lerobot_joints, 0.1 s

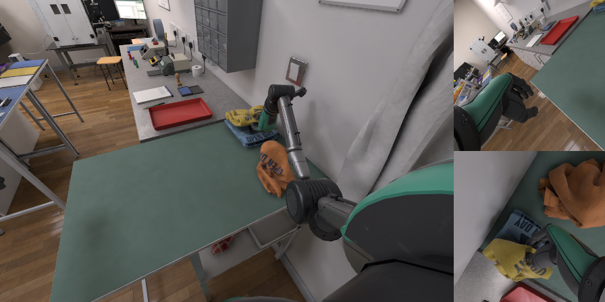R joints 37 14 17 75 6 -87 160, 620 -442 1009, 89 -5 -46, -46 -6 -89, 0, tips 12 42 123, 22 56 126, 3 57 126, -12 51 122, -28 53 110. L joints 14 57 1 112 63 -67 0, 498 330 1103, 16 -6 -98, -93 32 -18, 27, tips 15 -26 125, 21 -67 125, 4 -68 125, -13 -68 121, -28 -70 109. Torso joints 377. Base. Head -25 42. Camera 85 -35 1441, 66 -31 -68, -42 -91 1
{"right_j1.pos": 36.6, "right_j2.pos": 13.9, "right_j3.pos": 16.5, "right_j4.pos": 75.2, "right_j5.pos": 6.4, "right_j6.pos": -87.4, "right_j7.pos": 160.0, "right_grip.pos": 0, "right_thumb_x.pos": 12.1, "right_thumb_y.pos": 41.6, "right_thumb_z.pos": 122.8, "right_index_x.pos": 21.5, "right_index_y.pos": 56.3, "right_index_z.pos": 125.5, "right_middle_x.pos": 3.3, "right_middle_y.pos": 57.4, "right_middle_z.pos": 125.5, "right_ring_x.pos": -12.4, "right_ring_y.pos": 51.2, "right_ring_z.pos": 122.3, "right_little_x.pos": -27.6, "right_little_y.pos": 52.7, "right_little_z.pos": 109.6, "left_j1.pos": 13.5, "left_j2.pos": 57.0, "left_j3.pos": 1.2, "left_j4.pos": 112.0, "left_j5.pos": 63.5, "left_j6.pos": -67.4, "left_j7.pos": 0.4, "left_grip.pos": 28, "left_thumb_x.pos": 15.2, "left_thumb_y.pos": -25.8, "left_thumb_z.pos": 124.6, "left_index_x.pos": 21.2, "left_index_y.pos": -67.0, "left_index_z.pos": 125.3, "left_middle_x.pos": 3.9, "left_middle_y.pos": -67.7, "left_middle_z.pos": 125.0, "left_ring_x.pos": -12.7, "left_ring_y.pos": -68.0, "left_ring_z.pos": 121.5, "left_little_x.pos": -27.6, "left_little_y.pos": -69.7, "left_little_z.pos": 109.2, "t1.pos": 376.9, "forward.pos": 0.0, "left.pos": 0.0, "turn_left.pos": 0.0, "pan.pos": -24.9, "tilt.pos": 42.0}

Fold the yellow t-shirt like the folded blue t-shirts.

{"right_j1.pos": 36.1, "right_j2.pos": 14.1, "right_j3.pos": 16.4, "right_j4.pos": 74.7, "right_j5.pos": 6.2, "right_j6.pos": -89.0, "right_j7.pos": 159.6, "right_grip.pos": 0, "right_thumb_x.pos": 18.3, "right_thumb_y.pos": 68.3, "right_thumb_z.pos": 109.8, "right_index_x.pos": 19.8, "right_index_y.pos": 39.9, "right_index_z.pos": 118.2, "right_middle_x.pos": 4.6, "right_middle_y.pos": 48.4, "right_middle_z.pos": 120.9, "right_ring_x.pos": -12.3, "right_ring_y.pos": 50.5, "right_ring_z.pos": 122.0, "right_little_x.pos": -27.5, "right_little_y.pos": 52.7, "right_little_z.pos": 109.6, "left_j1.pos": 13.5, "left_j2.pos": 57.0, "left_j3.pos": 1.2, "left_j4.pos": 112.0, "left_j5.pos": 63.5, "left_j6.pos": -67.4, "left_j7.pos": 0.4, "left_grip.pos": 28, "left_thumb_x.pos": 15.0, "left_thumb_y.pos": -25.5, "left_thumb_z.pos": 124.8, "left_index_x.pos": 21.2, "left_index_y.pos": -67.0, "left_index_z.pos": 125.3, "left_middle_x.pos": 3.9, "left_middle_y.pos": -67.6, "left_middle_z.pos": 124.9, "left_ring_x.pos": -12.7, "left_ring_y.pos": -67.4, "left_ring_z.pos": 121.5, "left_little_x.pos": -27.4, "left_little_y.pos": -69.2, "left_little_z.pos": 109.3, "t1.pos": 376.9, "forward.pos": 0.1, "left.pos": -0.1, "turn_left.pos": 0.0, "pan.pos": -24.9, "tilt.pos": 42.0}
